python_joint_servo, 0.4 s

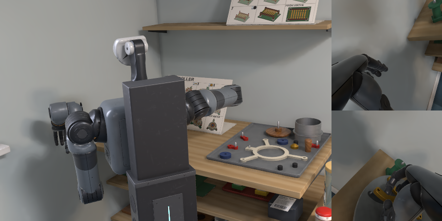R joints 50 74 -58 132 57 -55 41, 517 -111 871, -2 1 -100, 82 57 -1, 0, tips 17 37 107, 25 61 108, 6 45 64, -13 42 57. L joints 8 -2 1 144 -3 -115 -1, 434 259 907, 0 0 -100, -100 0 0, 96, tips 17 13 122, 29 -106 123, 6 -107 125, -18 -107 121. Torso joints 556. Base. Camera -1263 366 1530, 91 -31 -29, -35 -94 -7
right.servo_j([0.879, 1.293, -1.018, 2.298, 0.998, -0.961, 0.715])
right.gripper.move(0.000)
right.move_thumb(0.017, 0.037, 0.107)
right.move_index(0.025, 0.061, 0.108)
right.move_middle(0.006, 0.045, 0.064)
right.move_ring(-0.013, 0.042, 0.057)
left.servo_j([0.144, -0.040, 0.012, 2.509, -0.058, -2.000, -0.019])
left.gripper.move(0.096)
left.move_thumb(0.017, 0.013, 0.122)
left.move_index(0.029, -0.106, 0.123)
left.move_middle(0.006, -0.107, 0.125)
left.move_ring(-0.018, -0.107, 0.121)
torso.move(0.556)
base.move(0.000, 0.000, 0.000)

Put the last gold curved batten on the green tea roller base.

right.servo_j([0.872, 1.250, -1.035, 2.282, 0.933, -0.973, 0.760])
right.move_thumb(0.018, 0.042, 0.105)
right.move_index(0.024, 0.055, 0.106)
left.servo_j([0.143, -0.040, 0.013, 2.509, -0.057, -2.000, -0.019])
